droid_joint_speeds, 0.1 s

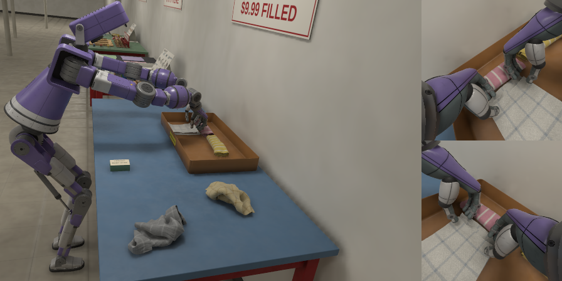R joints 99 9 -63 38 66 -59 13, 698 -43 48, -21 18 -96, 95 25 -16, 23, tips 14 28 125, 21 66 125, 3 66 125, -12 66 122. L joints 104 10 -78 34 83 -54 8, 702 57 50, -21 -17 -96, -94 29 15, 23, tips 15 -28 124, 21 -66 125, 4 -66 126, -13 -67 122. Torso joints 402. Base. Camera 116 -1740 694, 35 86 -37, 94 -33 12

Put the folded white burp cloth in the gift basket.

[-0.06, 0.23, 0.00, 0.49, -0.09, -0.01, 0.24, 0.75, 0.000, 0.000, 0.000, 0.000, 0.000, 0.000, 0.000, 0.000, 0.000, 0.000, 0.009, 0.000, 0.08, 0.24, -0.21, 0.50, 0.01, 0.11, 0.33, 0.74, 0.000, 0.000, 0.000, 0.000, 0.000, 0.000, 0.000, 0.000, 0.000, 0.000, 0.000, 0.000, 0.001, 0.000, 0.000, 0.00]
